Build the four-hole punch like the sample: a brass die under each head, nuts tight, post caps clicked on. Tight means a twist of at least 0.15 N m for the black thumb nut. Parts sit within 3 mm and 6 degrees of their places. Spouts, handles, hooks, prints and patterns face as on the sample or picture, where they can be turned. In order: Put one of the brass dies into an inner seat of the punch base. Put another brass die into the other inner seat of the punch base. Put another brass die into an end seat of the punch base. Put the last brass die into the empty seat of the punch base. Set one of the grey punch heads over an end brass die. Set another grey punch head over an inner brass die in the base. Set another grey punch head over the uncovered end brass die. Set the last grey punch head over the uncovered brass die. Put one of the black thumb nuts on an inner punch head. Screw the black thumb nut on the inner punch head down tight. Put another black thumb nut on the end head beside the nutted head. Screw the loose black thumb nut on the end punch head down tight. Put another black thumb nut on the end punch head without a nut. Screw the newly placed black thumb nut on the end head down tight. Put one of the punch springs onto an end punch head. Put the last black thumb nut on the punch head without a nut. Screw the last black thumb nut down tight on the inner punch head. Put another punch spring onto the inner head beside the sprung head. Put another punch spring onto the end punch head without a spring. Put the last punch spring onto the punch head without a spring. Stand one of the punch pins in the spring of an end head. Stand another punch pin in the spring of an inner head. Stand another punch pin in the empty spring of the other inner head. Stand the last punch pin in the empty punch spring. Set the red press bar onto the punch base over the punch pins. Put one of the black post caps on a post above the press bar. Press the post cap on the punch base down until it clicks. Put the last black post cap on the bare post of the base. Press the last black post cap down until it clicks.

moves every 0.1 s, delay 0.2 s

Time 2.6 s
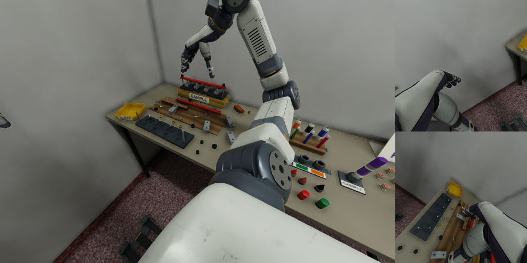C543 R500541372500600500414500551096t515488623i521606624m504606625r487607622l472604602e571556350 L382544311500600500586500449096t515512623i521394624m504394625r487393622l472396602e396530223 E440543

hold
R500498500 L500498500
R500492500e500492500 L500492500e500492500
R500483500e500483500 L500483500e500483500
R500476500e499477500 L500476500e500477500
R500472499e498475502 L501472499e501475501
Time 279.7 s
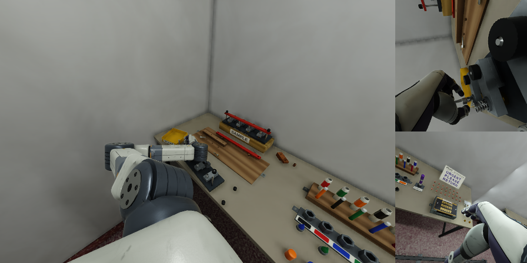C536 R614543140500600500592500539096t515488623i521606624m504606625r487607622l472604602e554558097 L479635397425554537459504409012t515472624i515434626m507456569r490458560l478459554e427590336 E567536

L500499500l500500502
L500493500r500500502
L503487500500501500500m499499502r500500502
L517485498499503499500l500501501e506494510
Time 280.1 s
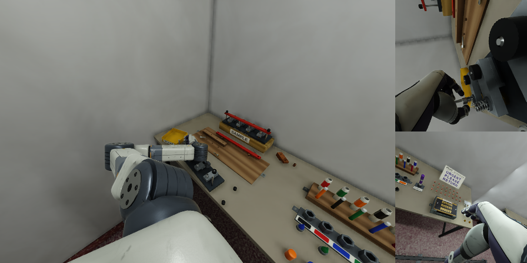C536 R614543140500600500592500539096t515488623i521606624m504606625r487607622l472604602e554558097 L479634397425554537459504409011t515472624i515434626m507457573r490460564l478460558e427590336 E567536

L533488496499506499500t500502501i500498500
L544492495498510499500
L547496494498513498500t500499500i500501500l501500501
L545499493497514498500t500499500e519493518
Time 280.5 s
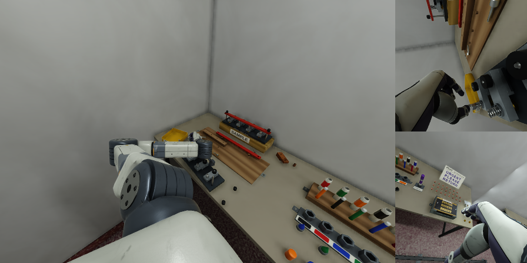C536 R614543140500600500592500539096t515488623i521606624m504606625r487607622l472604602e554558097 L491629396429556542451503413014t515473625i516433626m506456574r490460566l478461559e433588342 E567536

L543500493497515498500t500501500i499500500e519492517
L544502494497515498500e518493516
L543504494497515497500
L544507495497515498500i500499500
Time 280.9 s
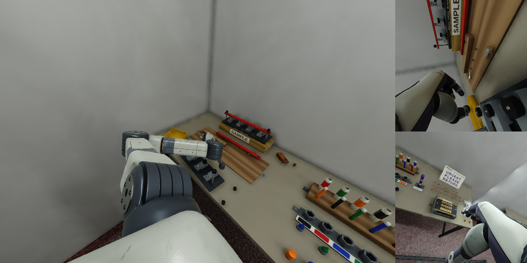C536 R614543140500600500592500539096t515488623i521606624m504606625r487607622l472604602e555558097 L510629393440559554434501425014t515473625i515434626m506456574r490460566l479461560e441585349 E567536

L543511494497514498500
L537516495497512498500
L530521496497509499500
L518520498498506499500
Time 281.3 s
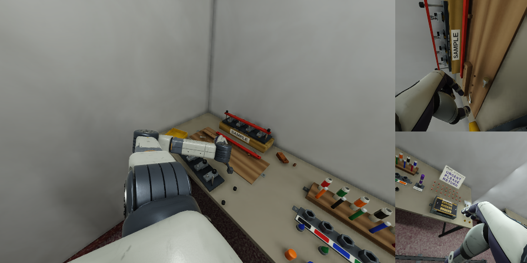C536 R614543140500600500592500539096t515488623i521606624m504606625r487607622l472604602e554558097 L528633391453563562421500439015t515474625i515433626m506456574r490460566l479461560e449590351 E567536

L508516499
L501508500
hold
hold
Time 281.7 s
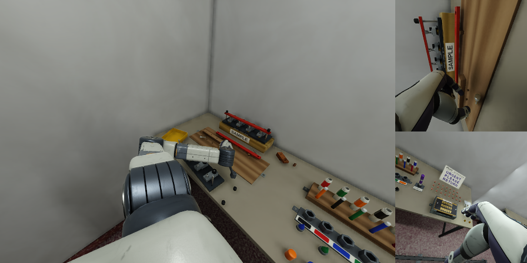C536 R614543140500600500592500539096t515488623i521606624m504606625r487607622l472604602e554558097 L533640391456564563418500443015t515474625i515433626m506456574r490460566l479461560e452595350 E567536

hold
L499507500
L498513500
L498517500
L499515501t500493500i500506500
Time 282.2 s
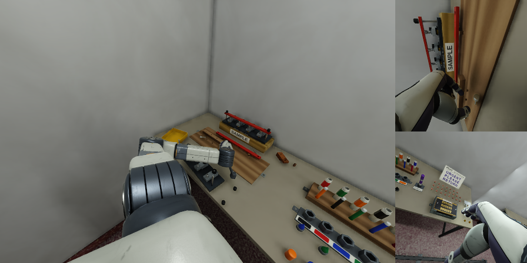C536 R614543140500600500592500539096t515488623i521606624m504606625r487607622l472604602e554558097 L532642391457565563418500443015t515474625i515433626m506456574r490460566l479461560e451596349 E567536

L500512501
L500508500i500506500
Lt500494500i500506500
L500501500t500495500i501506500
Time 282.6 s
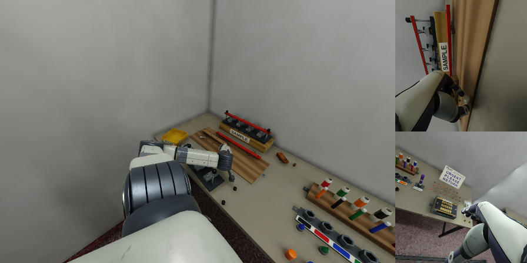C536 R614543140500600500592500539096t515488623i521606624m504606625r487607622l472604602e554558097 L532647391457564563418500443006t515468625i515438626m506456574r490460566l479461560e452599347 E567536

Lt501498499i501503499
Lt501492497i501509497m500500499r500499499l500500499
Lt502485494i502515494m500500497r500500497l500500497
Lt502481493i503517493
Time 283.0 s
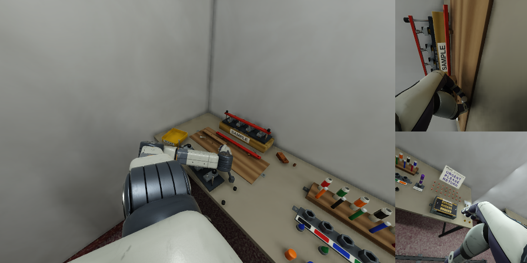C536 R614543140500600500592500539096t515488623i521606624m504606625r487607622l472604602e554558097 L532648391457564563418500443004t515467625i516440626m506456574r490460566l479461560e452599347 E567536

Lt502482494m500500497r500500497l501500497
L500496500i503517493m500500497r500500497l501499498
L500488500m500500497r500500497l501499498
L499477500497500498500m500500497r500500497l500500498
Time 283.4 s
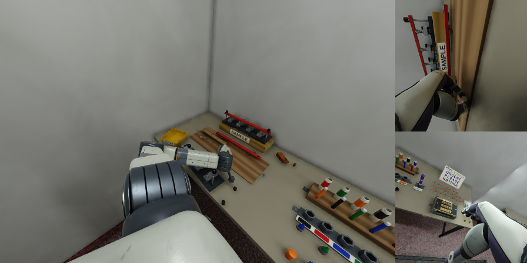C536 R614543140500600500592500539096t515488623i521606624m504606625r487607622l472604602e554558097 L532648391457564563418500443002t515465624i516441625m506456571r490460562l479461556e451598347 E567536

L496468499491500494500
L494465498486500490500i503517494m500500497r500499497l500500498
L492469495484500489500
L490475493483500489500m500500497l500499498
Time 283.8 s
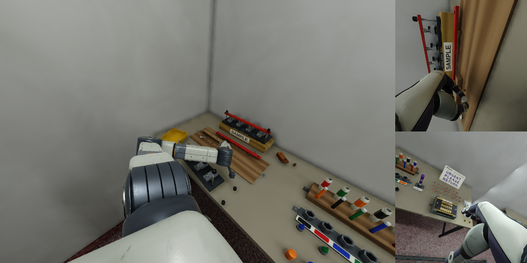C536 R614543140500600500592500539096t515488623i521606624m504606625r487607622l472604602e554558097 L531638391461572558418500443002t515466624i516442625m506456568r490460559l479460554e447588351 E567536

L488479492483499489500
L485482493484499488500m500500497r499499499
L484486493484499488500
L484489492484500488500r500499499l500499499
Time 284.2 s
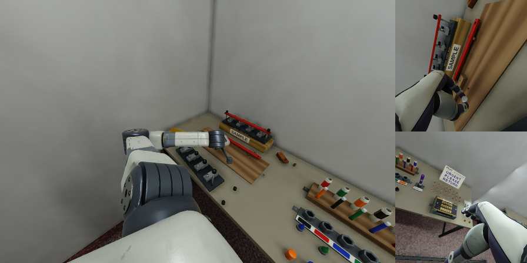C536 R614543140500600500592500539096t515488623i521606624m504606625r487607622l472604602e554558097 L527628387473589538418500443002t515465624i516442626m506456565r490459557l478459552e436588345 E567536

L484491491484500488500
L484493491484500489500
L483494490483499489500t503482494m500499500r500498499
L483496490483499489500
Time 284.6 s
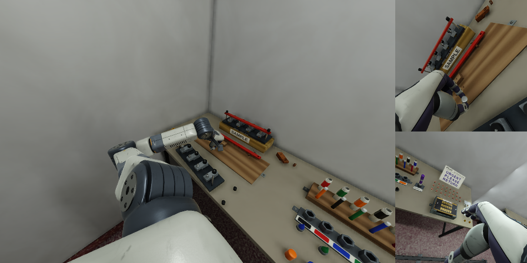C536 R614543140500600500592500539096t515488623i521606624m504606625r487607622l472604602e554558097 L521624382490598516418501443002t515465624i516441626m506456563r490458556l478458551e429595334 E567536

L483497490484500489500
L482498490484500488500
L481499489483500488500t501487496i502512496
L480500487483500489500t501492498i501508498
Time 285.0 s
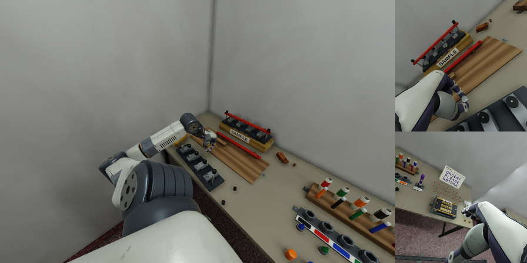C536 R614543140500600500592500539096t515488623i521606624m504606625r487607622l472604602e554558097 L515623377506600493418500443002t515465624i516441626m506455563r490457555l478458551e425601325 E567536

L479500486483500489500i501508497
L478502485484499489500r499500501e493509476
L477503485486499490500
L480505486490500493500
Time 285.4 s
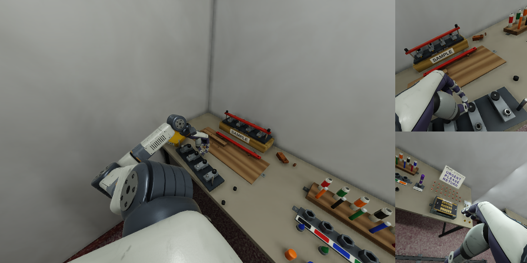C536 R614543140500600500592500539096t515488623i521606624m504606625r487607622l472604602e554558097 L507622371522593469418500442003t515466625i516441626m506455563r490457556l478458551e423606315 E567536

L486506490493500495500
L493505495
L498503498498500499500
hold
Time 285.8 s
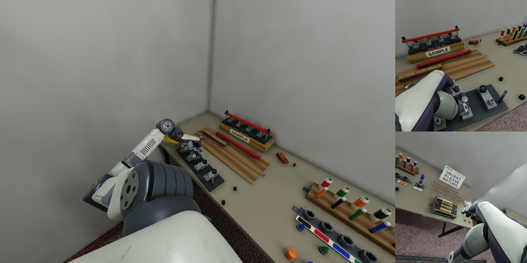C536 R614543140500600500592500539096t515488623i521606624m504606625r487607622l472604602e554558097 L500624366531585458419500442004t516466625i516441625m506455563r489457556l478458551e422608308 E567536

hold
hold
L500501500
L500502501
L500504501
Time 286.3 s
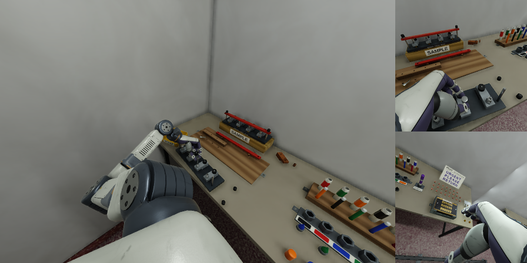C536 R614543140500600500592500539096t515488623i521606624m504606625r487607622l472604602e554558097 L500625365531585457419500442004t516466625i516441625m506455563r489457556l478458551e421609308 E567536

L500505500
L500506500
L500506500
L500506500
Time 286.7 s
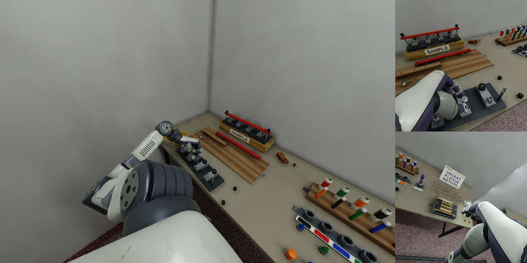C536 R614543140500600500592500539096t515488623i521606624m504606625r487607622l472604602e554558097 L500626365531585457419500442004t516466625i516441625m506455563r489457556l478458551e422609308 E567536

L500506500
L500506500
L500506500
L500505500
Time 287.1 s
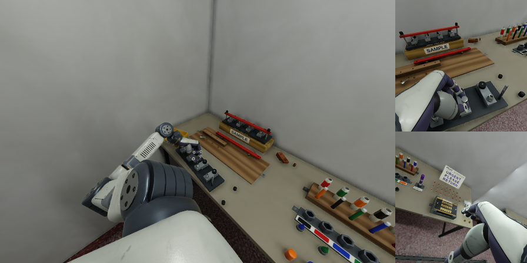C536 R614543140500600500592500539096t515488623i521606624m504606625r487607622l472604602e554558097 L500629365531585457419500442004t516466625i516441625m506455563r489457556l478458551e422610307 E567536

L500505500
L500504500
L500503500
L500503500
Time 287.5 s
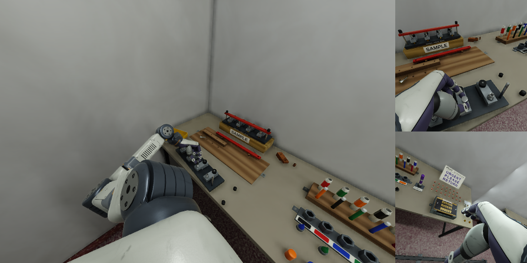C536 R614543140500600500592500539096t515488623i521606624m504606625r487607622l472604602e554558097 L500631365531585457419500442004t516466625i516441625m506455563r489457556l478458551e422610306 E567536

L500503500
L500502500t500491497i501508498m500501501l500500501
L500503500
L500504500
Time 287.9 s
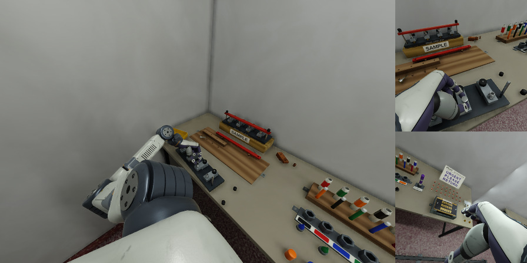C536 R614543140500600500592500539096t515488623i521606624m504606625r487607622l472604602e554558097 L500632365531585457419500442004t516466625i516441625m506455563r489457556l478458551e423611306 E567536

L500505500
L500506500
L500506500
hold
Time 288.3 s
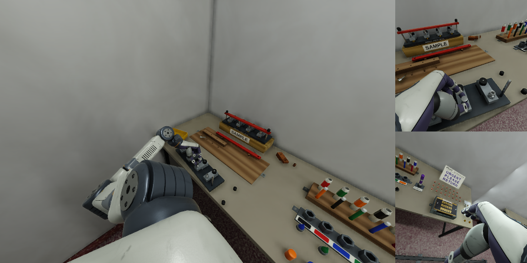C536 R614543140500600500592500539096t515488623i521606624m504606625r487607622l472604602e554558097 L500634365531585457419500442003t515465624i516440626m506456564r489457557l478458552e423611305 E567536

L500501500
hold
hold
Lt500496499i501505499
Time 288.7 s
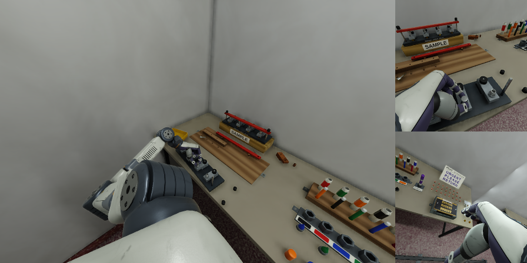C536 R614543140500600500592500539096t515488623i521606624m504606625r487607622l472604602e554558097 L500635365531585457419500442003t515465624i516440626m506456564r489457557l478458552e423612305 E567536

Lt500501500i500501500
Lt500502500i500498500
Lt500504500i499496500
Lt500505500i499494499m500500502r500500502l500500501
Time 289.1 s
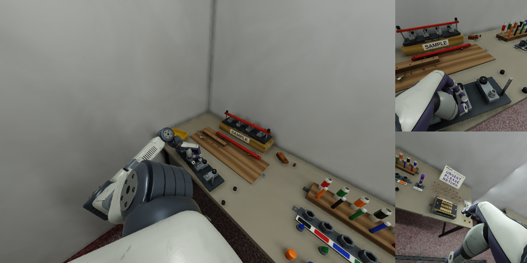C536 R614543140500600500592500539096t515488623i521606624m504606625r487607622l472604602e554558097 L500635365531585457419500442005t515467625i516440626m506456564r489457557l478458552e423612305 E567536

Lt500504500i499496499m500501505r501503504l501503503
Lt500502500m500501504r500502504l501501503
Lm500502505r501503504l501503504
Li500501500m500502504r500502503l501502503
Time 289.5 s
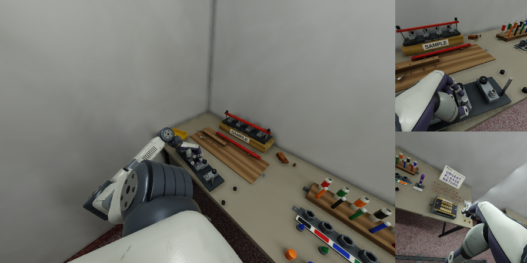C536 R614543140500600500592500539096t515488623i521606624m504606625r487607622l472604602e554558097 L500635365531585457419500442011t515472624i515434625m506457568r490459560l478460554e423612305 E567536

Lr500501503l501501503
L500496500m500500502
L500488501r500500502
L500484510501497500500t500502500i500498500m500499501r500500502l500500501
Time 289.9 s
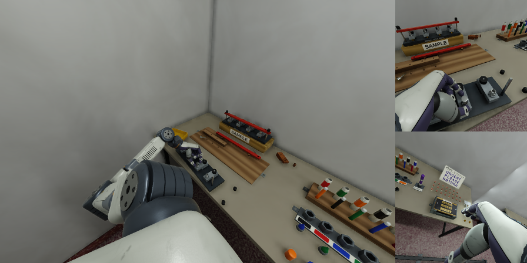C536 R614543140500600500592500539096t515488623i521606624m504606625r487607622l472604602e554558097 L500635365531585457419500442010t515472624i515435625m506459571r490460564l479462558e423612305 E567536

L502484527502493500500m500499501l500500501
L503487540503488501500m500499501r500499501
L503491544503485501500m500499501l500499501
L503496542504483501500m500499501
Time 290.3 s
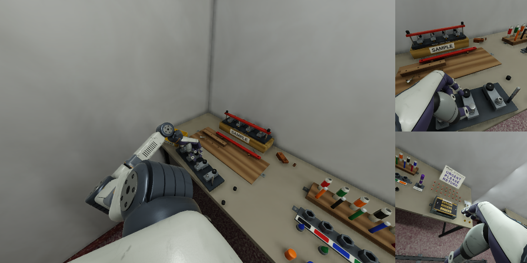C536 R614543140500600500592500539096t515488623i521606624m504606625r487607622l472604602e554558097 L501629375534586462424501435014t515474624i515433625m507458573r490460566l479462559e424610312 E567536

L503498539504482501500m500499502
L503499536504482502500
L503499535504481502500
L503500533504481502500
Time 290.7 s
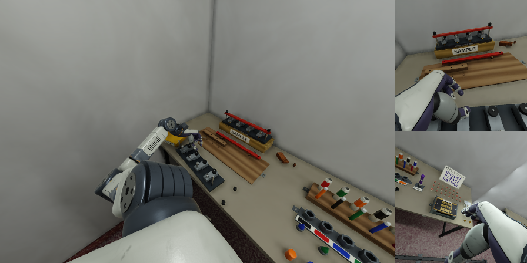C536 R614543140500600500592500539096t515488623i521606624m504606625r487607622l472604602e554558097 L502627392541588475443503418014t515474624i515432625m507457574r490460566l478461560e427609317 E567536

L503501532504481502500
L503501532504482503500
L503502533504482503500
L504503534503482503500
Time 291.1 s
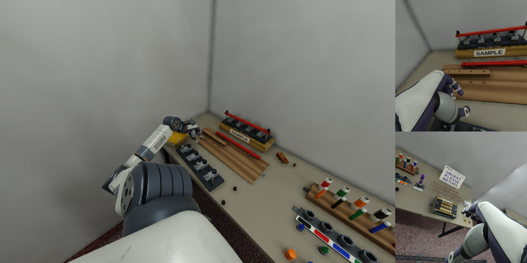C536 R614543140500600500592500539096t515488623i521606624m504606625r487607622l472604602e554558097 L504628406542590491466506406014t515474624i515432625m507457575r490460566l478461560e431609322 E567536

L504504535503482503500
L504505536503482504500e517498520
L504508539503482504500e520497522
L504513539502483503500e522497521
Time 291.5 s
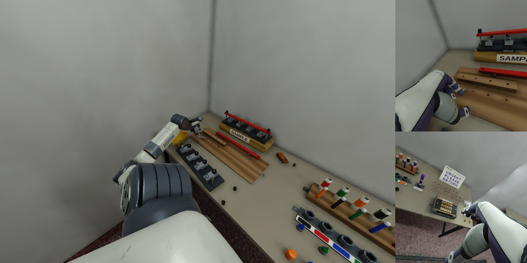C536 R614543140500600500592500539096t515488623i521606624m504606625r487607622l472604602e554558097 L505629422539592505491509401014t515474624i515432625m507457575r490460566l478461560e437609329 E567536

L504519534502486503500
L502520524501491502500
L501517512501495501500
L501511504
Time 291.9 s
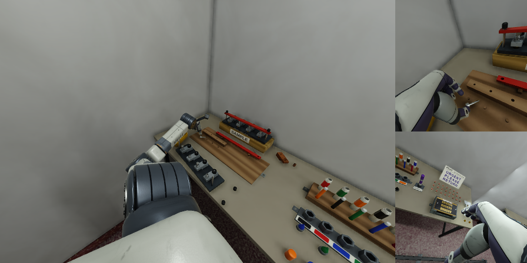C536 R614543140500600500592500539096t515488623i521606624m504606625r487607622l472604602e554558096 L506636436533593514510512401014t515474624i515432625m507457575r490460566l478461560e446608337 E567536

L500506500500499501500
hold
hold
hold
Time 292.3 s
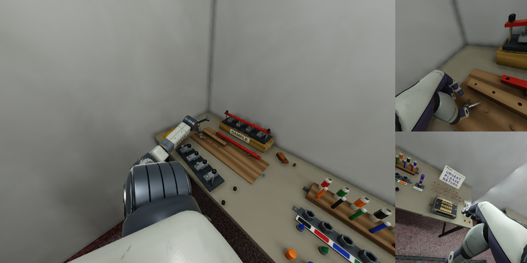C536 R614543140500600500592500539096t515488623i521606624m504606625r487607622l472604602e554558097 L506639437532593515512512401014t515474624i515432625m507457575r490460566l478461560e448609337 E567536

L499507499
L497513498
L497517498
L499516499t500495500i500505500
L500513499
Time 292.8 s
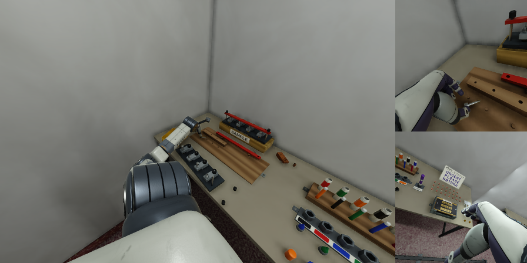C536 R614543140500600500592500539096t515488623i521606624m504606625r487607622l472604602e554558097 L506642437532593515512512401014t515474624i515432625m507457575r490460566l478461560e448611335 E567536

L500508500t500495500i500505500
Lt500495500i500505500
L500501500t500496500i500505500
Lt500495500i501505500
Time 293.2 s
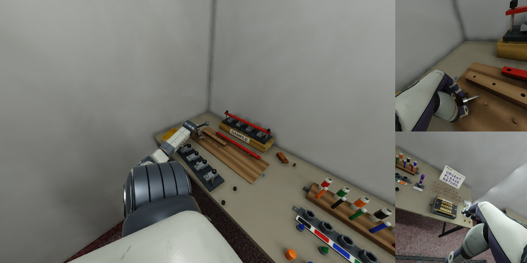C536 R614543140500600500592500539096t515488623i521606624m504606625r487607622l472604602e554558097 L506647436532593515512512401007t515469624i515438625m507456575r490460566l478461560e448612334 E567536

Lt500499499i500502499
Lt501493497i501508497m500500498r500500499l500500499
Lt501487495i502514495m500500497r500500497l501500497
Lt502483494i503516494
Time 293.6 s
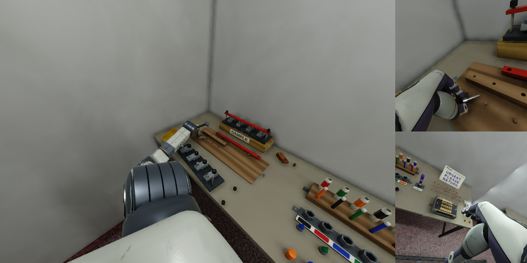C536 R614543140500600500592500539096t515488623i521606624m504606625r487607622l472604602e554558097 L506647436532593515512512401003t515466625i516440626m507456575r490460566l478461560e448612335 E567536

L500496500m500500497r500500497l501499497
L500488500m500500497r500500497l501500498
L500478499500504502500m500500497l500500498
L500471497499509506500m500500497r500500497l500500498
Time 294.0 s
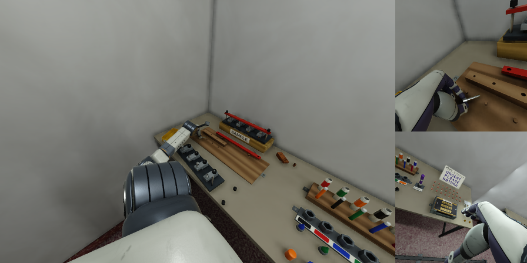C536 R614543140500600500592500539096t515488623i521606624m504606625r487607622l472604602e554558097 L506646436532593515512512401001t515465624i516442625m507456571r490460562l479460556e448612335 E567536

L499470495499513510500
L499473492499514511500m500500497r500499497l500499498
L498478488500515512500
L498482486501516512500m500500497r500499498l500499498e485481504
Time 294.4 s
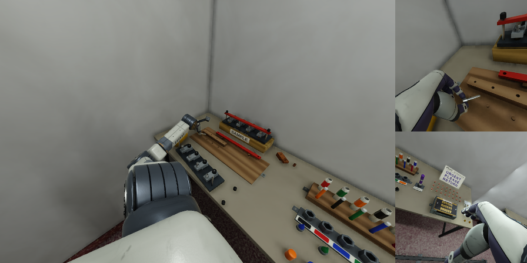C536 R614543140500600500592500539096t515488623i521606624m504606625r487607622l472604602e554558097 L505635435524596511498512401001t515465624i516442625m507456568r490460559l479460554e443604339 E567536

L497487485501515511500e486483503
L497489485501515511500m500499497r499499498
L497491485502515511500
L497492485503515511500
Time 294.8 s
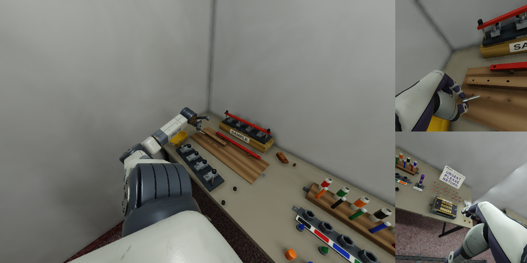C536 R614543140500600500592500539096t515488623i521606624m504606625r487607622l472604602e554559097 L503628429510599508474511404001t515465624i516442625m507456564r490459557l478459552e437597340 E567536

L497494485504515511500
L497495484504515511500
L497496484504515511500
L497497484505515510500
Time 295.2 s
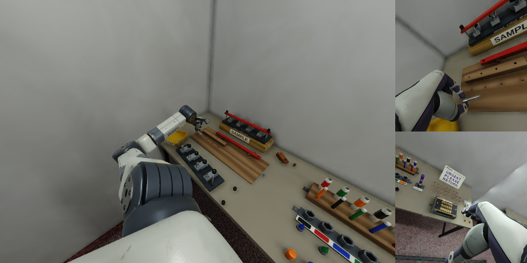C536 R614543140500600500592500539096t515488623i521606624m504606625r487607622l472604602e554558097 L502625422496599513452509413002t515465624i516442625m507455563r490458556l478459551e433594338 E567536

L497497484506515510500
L496498484507515509500
L496498484507515509500
L496499484507515509500
